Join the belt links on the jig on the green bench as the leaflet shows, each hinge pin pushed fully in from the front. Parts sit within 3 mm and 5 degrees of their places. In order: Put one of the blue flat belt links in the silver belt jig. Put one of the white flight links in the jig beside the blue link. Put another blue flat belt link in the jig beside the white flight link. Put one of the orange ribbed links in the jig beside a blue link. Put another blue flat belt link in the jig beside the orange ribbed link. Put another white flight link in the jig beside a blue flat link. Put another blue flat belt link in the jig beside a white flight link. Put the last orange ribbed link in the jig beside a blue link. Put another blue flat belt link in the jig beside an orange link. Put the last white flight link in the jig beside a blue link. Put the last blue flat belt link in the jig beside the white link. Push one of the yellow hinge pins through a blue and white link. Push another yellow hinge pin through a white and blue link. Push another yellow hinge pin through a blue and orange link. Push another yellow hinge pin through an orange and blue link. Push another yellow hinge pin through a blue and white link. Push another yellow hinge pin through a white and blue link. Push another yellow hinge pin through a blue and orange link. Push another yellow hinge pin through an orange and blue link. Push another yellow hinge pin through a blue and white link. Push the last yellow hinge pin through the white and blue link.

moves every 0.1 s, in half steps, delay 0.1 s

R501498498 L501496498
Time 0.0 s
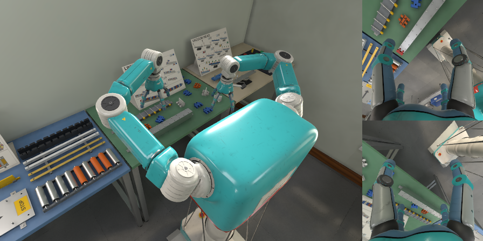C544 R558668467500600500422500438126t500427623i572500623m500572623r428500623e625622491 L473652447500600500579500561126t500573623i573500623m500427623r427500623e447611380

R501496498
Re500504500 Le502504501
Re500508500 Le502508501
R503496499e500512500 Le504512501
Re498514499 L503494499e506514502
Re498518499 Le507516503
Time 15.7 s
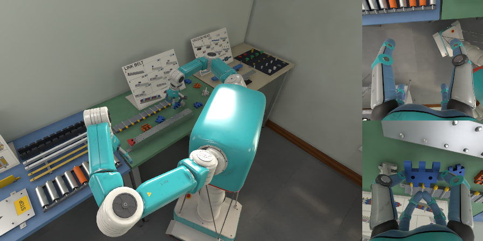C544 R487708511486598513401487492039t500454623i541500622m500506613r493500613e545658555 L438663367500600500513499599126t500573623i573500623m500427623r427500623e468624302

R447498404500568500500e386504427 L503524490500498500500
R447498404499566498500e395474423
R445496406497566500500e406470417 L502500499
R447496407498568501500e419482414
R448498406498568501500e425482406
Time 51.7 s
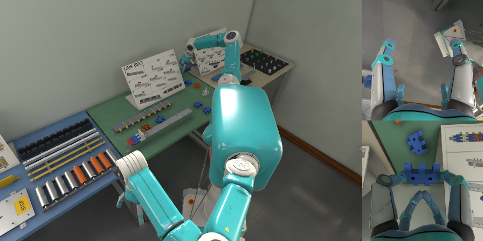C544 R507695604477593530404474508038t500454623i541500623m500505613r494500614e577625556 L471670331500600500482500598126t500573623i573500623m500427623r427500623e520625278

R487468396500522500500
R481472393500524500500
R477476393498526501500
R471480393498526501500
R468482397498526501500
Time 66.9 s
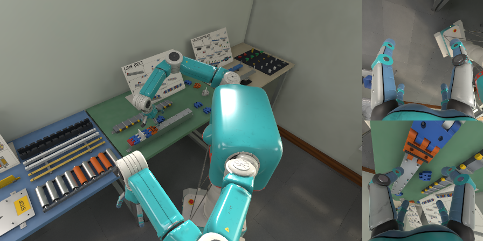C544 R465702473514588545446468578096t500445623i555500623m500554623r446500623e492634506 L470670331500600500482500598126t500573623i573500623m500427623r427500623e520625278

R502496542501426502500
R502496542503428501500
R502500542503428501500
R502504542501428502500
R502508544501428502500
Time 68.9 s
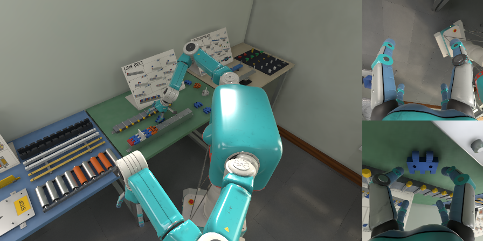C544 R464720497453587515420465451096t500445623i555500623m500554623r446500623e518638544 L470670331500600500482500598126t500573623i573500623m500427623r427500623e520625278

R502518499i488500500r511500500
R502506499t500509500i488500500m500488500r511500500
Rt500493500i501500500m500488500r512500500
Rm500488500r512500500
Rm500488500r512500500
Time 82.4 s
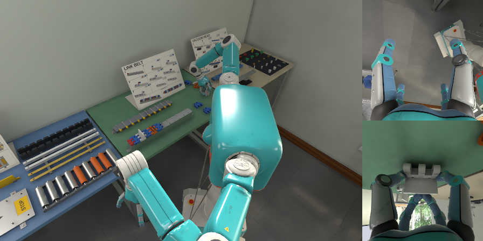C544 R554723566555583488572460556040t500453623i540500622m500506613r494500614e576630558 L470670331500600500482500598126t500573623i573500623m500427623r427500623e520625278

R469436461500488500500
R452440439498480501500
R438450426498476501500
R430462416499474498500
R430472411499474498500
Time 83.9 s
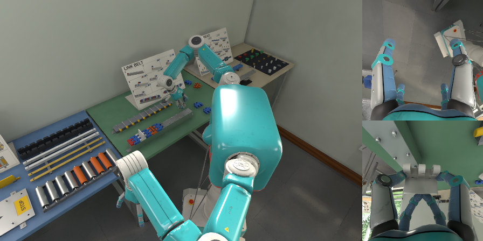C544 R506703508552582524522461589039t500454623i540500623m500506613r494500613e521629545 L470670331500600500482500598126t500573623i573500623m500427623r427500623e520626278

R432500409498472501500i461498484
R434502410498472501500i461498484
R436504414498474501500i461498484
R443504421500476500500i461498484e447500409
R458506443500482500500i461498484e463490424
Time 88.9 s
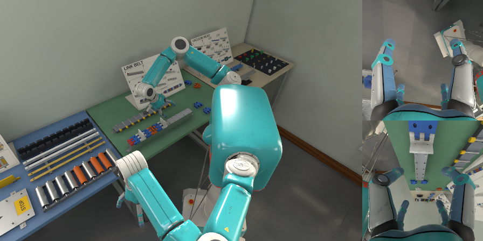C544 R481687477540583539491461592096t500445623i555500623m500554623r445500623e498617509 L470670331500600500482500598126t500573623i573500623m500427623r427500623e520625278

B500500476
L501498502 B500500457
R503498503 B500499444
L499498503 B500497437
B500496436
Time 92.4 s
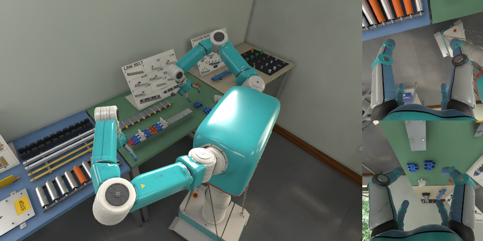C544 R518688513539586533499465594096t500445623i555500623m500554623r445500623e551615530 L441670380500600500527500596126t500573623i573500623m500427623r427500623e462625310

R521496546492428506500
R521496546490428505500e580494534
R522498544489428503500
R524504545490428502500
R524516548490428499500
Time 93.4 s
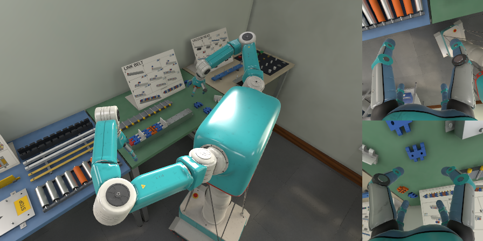C544 R528701537485595529407477528096t500445623i555500623m500554623r445500623e595622547 L441670379500600500527500596126t500573623i573500623m500427623r427500623e462625310

R510580519497470497500e500526508
R505562507499484499500e490522508
R503538503e492516506
R501516501e495508503
Re499500501
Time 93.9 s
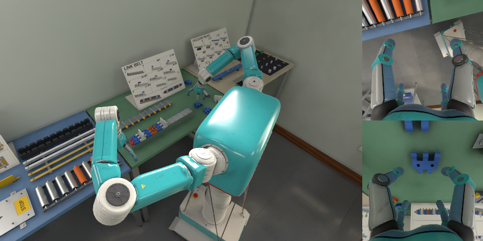C544 R529717540482596523402480509096t500445623i555500623m500554623r445500623e597629549 L441670380500600500527500596126t500573623i573500623m500427623r427500623e462626310

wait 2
R501498499
R501500499
R500506497
R497514495
R496526496
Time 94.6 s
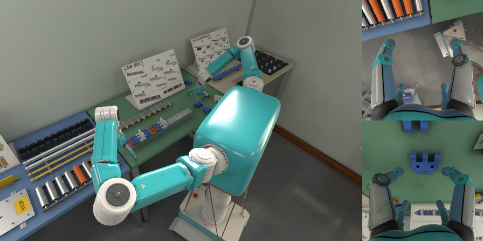C544 R529718540482596523403479509096t500445623i555500623m500554623r445500623e596630549 L441670379500600500527500596126t500573623i573500623m500427623r427500623e462625310

R497532497499502501500t500505500i496500500m500496500r503500500
R499526499t500512500i488500500m500489500r511500500
R501516499500500500500t500512500i488500500m500489500r511500500
R501506499i488500500m500489500r511500500
Rt500493500i501500500m500488500r512500500
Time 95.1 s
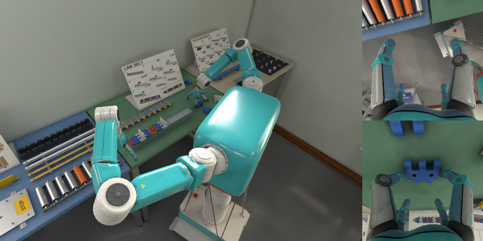C544 R528725540482596523403479510079t500454623i547500623m500547623r453500623e592633550 L441670380500600500527500596126t500573623i573500623m500427623r427500623e462625310

Rm500488500r512500500
Rm500488500r512500500
Rt500502500i498500500m500497499r503500499
Rt500516499i480500497m500485495r515500495
Rt500505500i497500500m500496500r504500500
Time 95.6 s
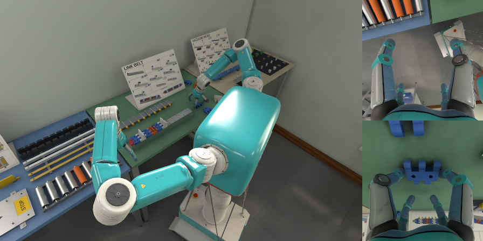C544 R528726540482596523403480510070t500448623i547500623m500532623r468500623e592634550 L441670380500600500527500596126t500573623i573500623m500427623r427500623e462625310

Rt500499500i501500500m500497501r503500501
Rt500508500i489500499m500496500r504500500
Rt500521497i470500493m500479491r521500491
R500496500t500532492i458500484m500467480r533500480
R500484500t500533490i458500482m500472481r529500481
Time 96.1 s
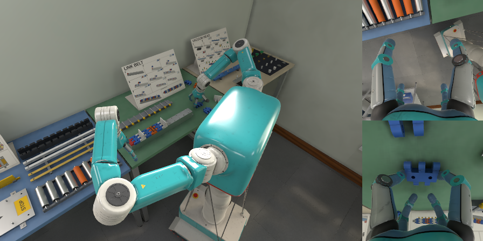C544 R528726540482596523403479510054t500453623i542500623m500521621r479500621e592634550 L441670379500600500527500596126t500573623i573500623m500427623r427500623e462625310

R500468497500502500500m500486490r514500490
R492448485500510500500t500532491i460500483m500492496r509500496
R480434471500520500500
R465436449501538501500e444470490
R451446432501552501500m500491494r509500494e411470485
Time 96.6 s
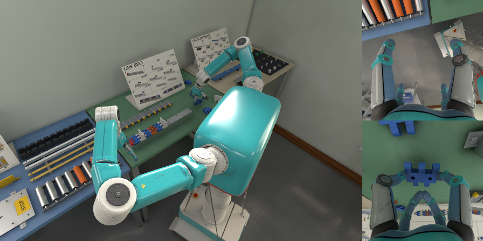C544 R526716537484596524404479517038t500454623i541500623m500505613r494500614e591630549 L441670380500600500527500596126t500573623i573500623m500427623r427500623e462625310

R443460419500558500500e387482476
R442472415500562500500e379492467
R440482414500564500500e379494455
R442490412500564500500
R442494412499566501500
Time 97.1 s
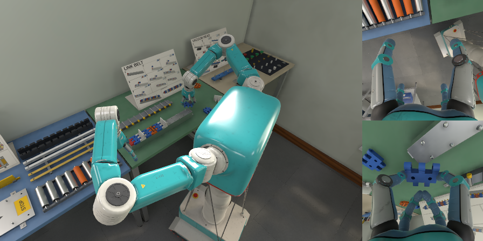C544 R512707517499595530425480563038t500454623i541500623m500505614r494500614e562625541 L441670380500600500527500596126t500573623i573500623m500427623r427500623e462625310

R443496414499566501500
R443498414500566500500
R443498417500564500500e420518431
R449498425500558500500e434512433
R457498437500548500500
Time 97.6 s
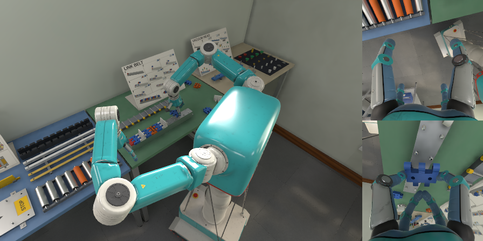C544 R497706494517595525475480595038t500454623i541500623m500505614r494500614e537629524 L441670379500600500527500596126t500573623i573500623m500427623r427500623e462625310

R472502456500532500500
R485502475500518500500
R495502490499508501500
hold
hold
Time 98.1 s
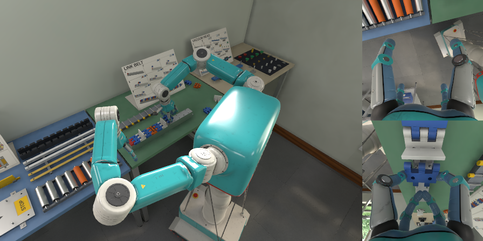C544 R489707484524595520501480598038t500454623i541500623m500505614r494500614e529632515 L441670379500600500527500596126t500573623i573500623m500427623r427500623e462626310

hold
hold
R500500500499500501500
R499506501497498503500
R497508503496498502500
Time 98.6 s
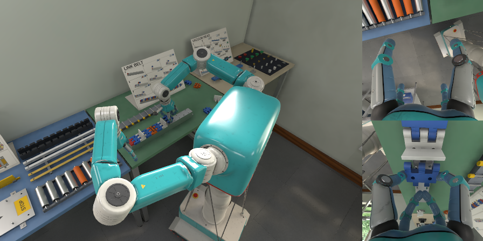C544 R489707484523595519501480598038t500454623i541500623m500505614r494500614e529632516 L441670379500600500527500596126t500573623i573500623m500427623r427500623e462626310

R499508501
R500508500
R501510499
R501510499
R501508499
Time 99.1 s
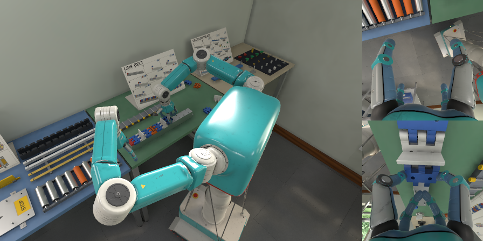C544 R489711484522596517501482598038t500454623i541500623m500505614r494500614e529634516 L441670379500600500527500596126t500573623i573500623m500427623r427500623e462626310

R503508500
R503508500499500501500
R501506499
hold
R500498500
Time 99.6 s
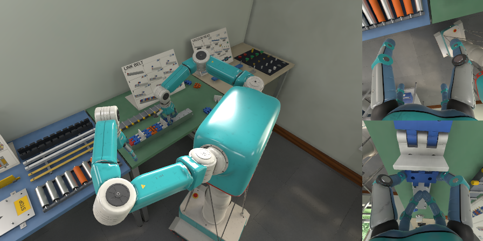C544 R489713484522596517501483598038t500454623i541500623m500505614r494500614e529636517 L441670380500600500527500596126t500573623i573500623m500427623r427500623e462626310

hold
Rt500530492i461499484
Rt500515498i480499495m500496497r505500497
R501496499t500499500i500500501m500500501r500500501
Rt500499500i501500500m500502500r498500500
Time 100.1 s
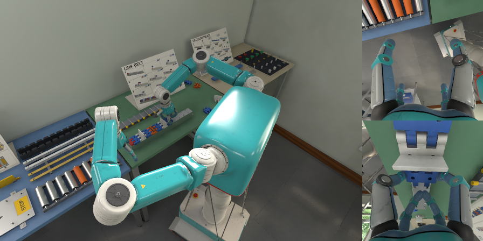C544 R489713484522596517501483598038t500454623i541500623m500505614r494500614e529636517 L441670379500600500527500596126t500573623i573500623m500427623r427500623e462626310

Rt500498500i502500500m500502500r498500500
Rt500497500i503500500m500503500r497500500
Rt500492500i508500500m500517504r484500504
Rt500485500i517500500m500537509r463500508
Rm500540508r461500508
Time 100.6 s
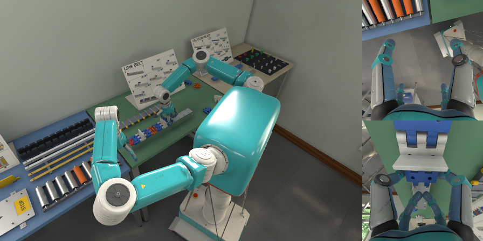C544 R489713484522596517501483598050t500448623i546500623m500511616r488500616e529636517 L441670379500600500527500596126t500573623i573500623m500427623r427500623e462626310

Rt500495500i506500500m500531504r469500504
Rt500503500i498500500m500517500r483500500
Rt500507500i496500500m500508499r492500499
R501488501t500507500m500504500
R501474501m500503500r497500500
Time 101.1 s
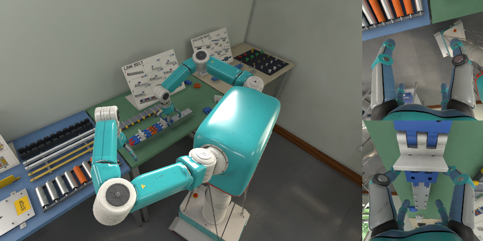C544 R489713484522596517501483598098t500440623i556500623m500552623r448500623e529636517 L441670379500600500527500596126t500573623i573500623m500427623r427500623e462626310

R509468514500504500500
R520472534500510500500r499500500
R532478563500518500500
R543482584501524501500e557482559
R549488595501526501500e570480563
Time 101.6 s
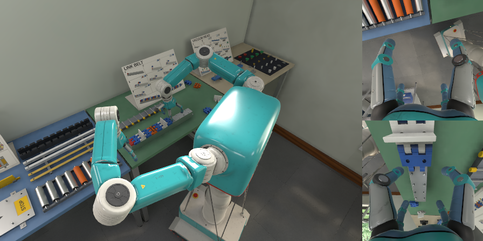C544 R492707492523596515508483598096t500445623i555500623m500554623r446500623e535632523 L441670379500600500527500596126t500573623i573500623m500427623r427500623e462626310

R550492596500528503500e573486560
R550494596499530501500e574494556
R549496598500528500500e575494548
R551498599501528501500
R550498596501528501500
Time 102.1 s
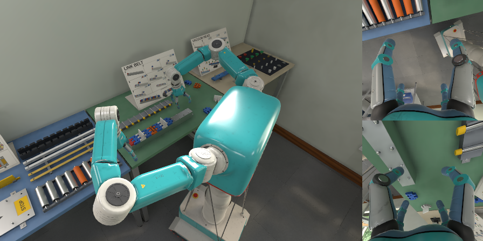C544 R505706517524597508533484593096t500445623i555500623m500554623r446500623e554629538 L441670380500600500527500596126t500573623i573500623m500427623r427500623e462625310

R550496596501528501500
R552498598501528501500
R552498598501528501500
R553500596501528501500e556500515
R550502596501528501500
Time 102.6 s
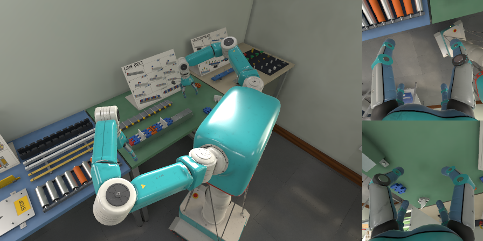C544 R519706543524597503557484581096t500445623i555500623m500554623r446500623e573630547 L441670379500600500527500596126t500573623i573500623m500427623r427500623e462625310

R549504595501530501500
R552510595501530501500
R552514595501528501500
R549518592501526501500
R549522592501526501500
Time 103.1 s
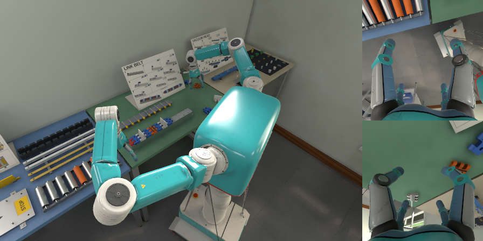C544 R532709569522597497576485563096t500445623i555500623m500554623r446500623e584633549 L441670380500600500527500596126t500573623i573500623m500427623r427500623e462626310

R545528581501524501500e502522504
R537534566501520501500
R523532543501514501500
R511526521
R505512507
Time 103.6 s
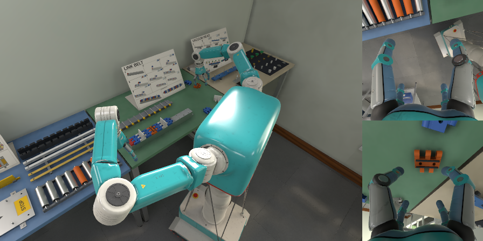C544 R542717588520598493587485546096t500445623i555500623m500555623r446500623e584640551 L441670379500600500527500596126t500573623i573500623m500427623r427500623e462625310

R501502501
hold
R501498499
hold
R500502500500502500500
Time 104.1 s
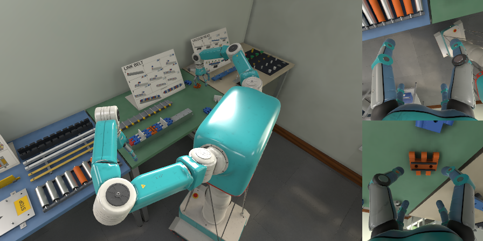C544 R542719589520598493588485546096t500445623i555500623m500555623r446500623e584641551 L441670379500600500527500596126t500573623i573500623m500427623r427500623e462625310

R499510501500504500500
R499522501
R499530501500502500500t500502500i499500500m500499500r502500500
R500526500t500510500i491500500m500490500r510500500
R501518499t500512500i489500500m500488500r512500500
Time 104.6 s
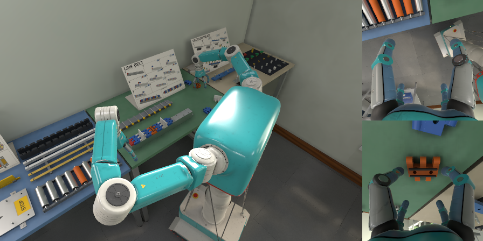C544 R542724590520598493589485544095t500446623i555500623m500554623r446500623e582644551 L441670379500600500527500596126t500573623i573500623m500427623r427500623e462625310

R501506499t500510500i489500500m500488500r512500500
Rt500506500i488500500m500488500r512500500
Rt500492500i501500500m500488500r512500500
Rm500488500r512500500
Rt500501500i498500500m500493500r507500500
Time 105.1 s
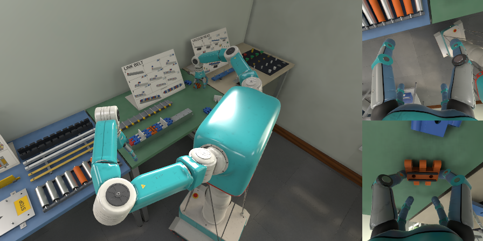C544 R542726590520598493589485544072t500451624i546500624m500536623r464500623e581646551 L441670379500600500527500596126t500573623i573500623m500427623r427500623e462625310

Rt500518498i479500497m500485495r515500495
Rt500530494i463500489m500473487r527500487
Rt500533490i456500482m500467481r533500481
Rm500477487r523500487
Ri459500484m500492497r508500497
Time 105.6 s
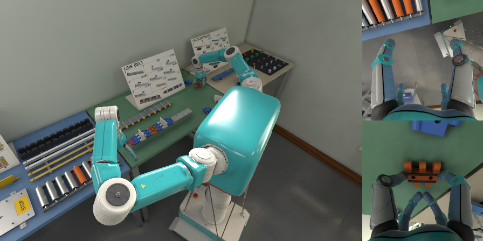C544 R542726590520598493589485544038t500456623i543500623m500507611r494500611e581646551 L441670379500600500527500596126t500573623i573500623m500427623r427500623e462625310

Rt500530491m500496500r503500500
R500486500m500496499
R500472500m500495497r504500497
R495454488501496501500
R487440467501490501500
R474440442500482500500e517450493
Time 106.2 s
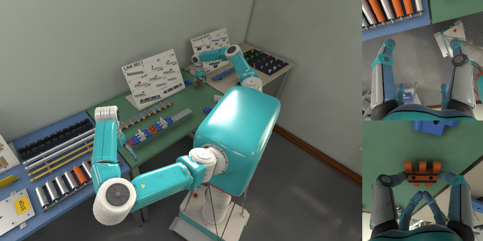C544 R541721589520598493588485545037t500456623i543500623m500507613r494500613e583643551 L441670380500600500527500596126t500573623i573500623m500427623r427500623e462625310

R465448423500476500500
R459458412500472500500
R458466406499470501500
R458474403499470501500
R457480402500470503500
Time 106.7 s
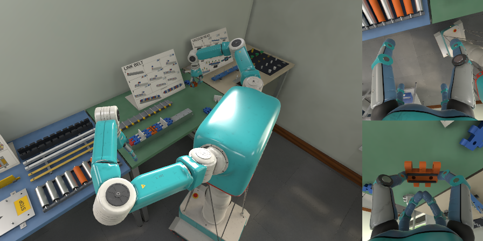C544 R532709569520598498576486563037t500456623i543500623m500507613r494500613e585632550 L441670379500600500527500596126t500573623i573500623m500427623r427500623e462625310

R455486400500468503500e468480490
R455490400499468501500i459501483
R457492402499470501500i459501483
R457494402499470501500i459501483
R457496402499470501500i459501483
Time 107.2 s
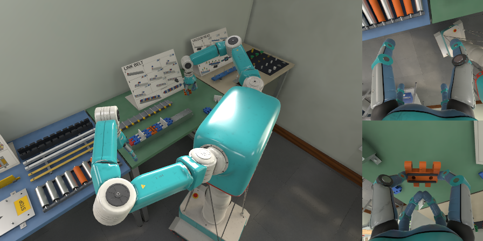C544 R520706542519598504555486582037t500456623i543500623m500507613r494500613e576628547 L441670379500600500527500596126t500573623i573500623m500427623r427500623e462625310

R458498400500470500500i459501483
R456498399499468501500i459502483e431496473
R456500399499468501500i459502483e427496467
R458500400499470501500i459502483e429498463
R456500399499470501500i459502483
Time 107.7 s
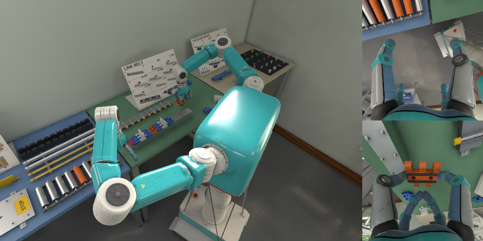C544 R508706516516598509529486595037t500456623i543500623m500507613r494500613e559628541 L441670379500600500527500596126t500573623i573500623m500427623r427500623e462625310

R460502404499470501500i459502483
R464502411499472501500i459502483
R474504433499480501500i459502483
R484508458499488501500i459502483
R492506479499494501500i459502483
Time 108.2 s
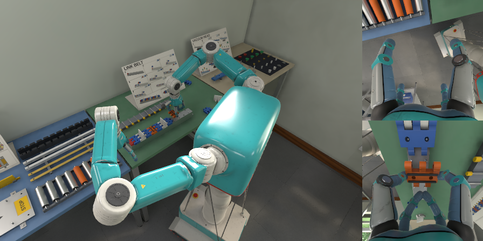C544 R498708493513598512505487599037t500456623i543500623m500507613r494500613e542629529 L441670379500600500527500596126t500573623i573500623m500427623r427500623e462625310

R498502493i459502483
Ri459502483
Ri459502483
Ri459502483
R501500499i459503483
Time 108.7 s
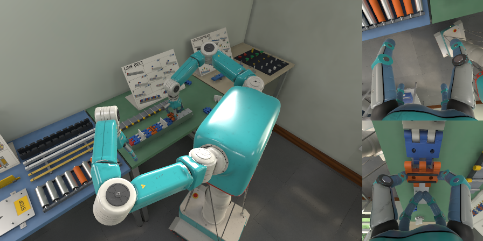C544 R497709491512598512502487599037t500456623i543500623m500507613r494500613e540630528 L441670379500600500527500596126t500573623i573500623m500427623r427500623e462625310

R501506499500502500500i459503483
R503508500i459503483
R503508500500502500500i459503483
R503508500i459503483
R501510499i459503483
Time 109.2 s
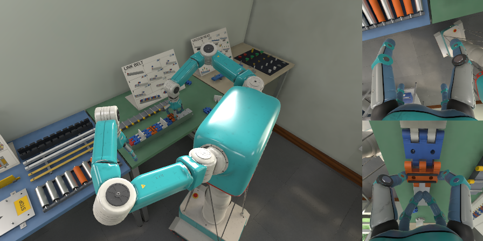C544 R497711491513598512503487599037t500456623i543500623m500507613r494500613e540632528 L441670379500600500527500596126t500573623i573500623m500427623r427500623e462625310

R501510499i459503483
R501508499i459503483
R501508499i459503483
R501506499i459503483
R501502499i459503483
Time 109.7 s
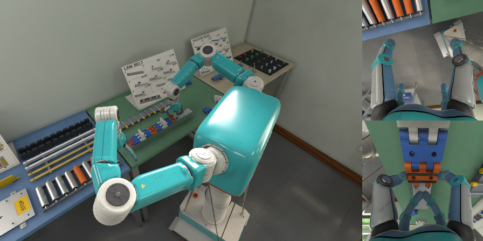C544 R497714491513598512503487599037t500456623i543500623m500507613r494500613e539633528 L441670379500600500527500596126t500573623i573500623m500427623r427500623e462625310

Ri459503483
Ri459503483
Ri459504483
Rt500520496i471502492m500497498r503500498
Rt500505500i493501500m500499500r501500500
